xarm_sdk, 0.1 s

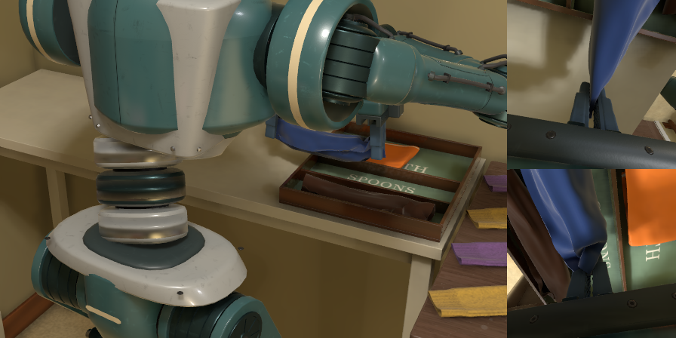R 446 -136 80, 1 -9 -100, 99 12 0, 5. L 421 80 79, -2 9 -100, -99 -11 1, 7. Base. Camera -775 -621 719, 75 47 -46, 53 -85 1
right.set_servo_cartesian([445.7, -135.8, 80.5, -179.7, 5.5, 96.7])
right.set_gripper_position(41)
left.set_servo_cartesian([420.6, 80.0, 79.5, 179.2, 5.4, -83.6])
left.set_gripper_position(57)
base.move(0.0, 0.0, 0.0)

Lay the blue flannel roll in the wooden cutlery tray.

right.set_servo_cartesian([448.9, -160.4, 79.9, -179.7, 5.6, 96.6])
right.set_gripper_position(36)
left.set_servo_cartesian([424.0, 56.4, 79.0, 179.3, 5.2, -83.6])
left.set_gripper_position(45)
